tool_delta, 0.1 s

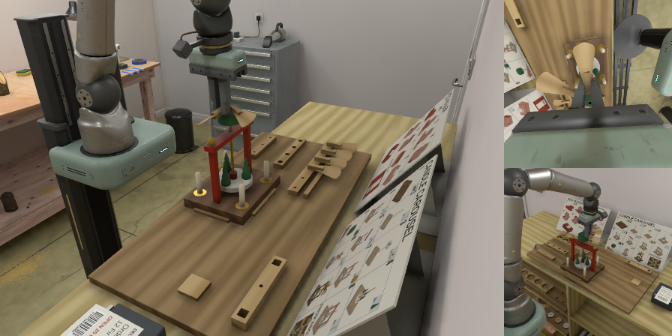R -68 269 761, 3 100 8, -85 -1 53, 10. Base. Camera 1381, -1 48 88, 100 1 0

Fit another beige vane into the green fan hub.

R498503507501499500490 B500500500
